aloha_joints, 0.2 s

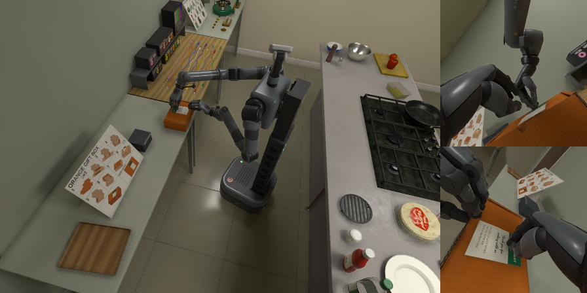R joints 76 2 -50 45 90 -64 -49, 619 195 948, 0 12 -99, -4 99 12, 0, tips 15 46 121, 24 50 124, 6 52 124, -13 52 121. L joints -18 13 -30 134 96 47 -109, 515 165 984, 86 32 -41, -38 -14 -91, 11, tips 17 -33 124, 25 -61 124, 6 -61 125, -14 -61 121. Torso joints 659. Base. Camera -223 1222 2161, 26 -57 -78, -87 -49 7
[-0.317, 0.235, -0.521, 2.342, 1.681, 0.822, -1.894, 0.12, 0.017, -0.033, 0.124, 0.025, -0.061, 0.124, 0.006, -0.061, 0.125, -0.014, -0.061, 0.121, 1.328, 0.041, -0.866, 0.781, 1.572, -1.112, -0.848, 0.00, 0.015, 0.046, 0.121, 0.024, 0.050, 0.124, 0.006, 0.052, 0.124, -0.013, 0.052, 0.121, 0.659, 0.000, 0.000, 0.000]

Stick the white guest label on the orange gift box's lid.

[-0.310, 0.235, -0.510, 2.332, 1.691, 0.817, -1.892, 0.12, 0.017, -0.033, 0.123, 0.024, -0.060, 0.125, 0.006, -0.061, 0.125, -0.014, -0.060, 0.121, 1.332, 0.016, -0.865, 0.725, 1.578, -1.110, -0.880, 0.00, 0.021, 0.070, 0.109, 0.023, 0.034, 0.116, 0.006, 0.044, 0.120, -0.014, 0.052, 0.121, 0.658, 0.000, 0.000, 0.000]
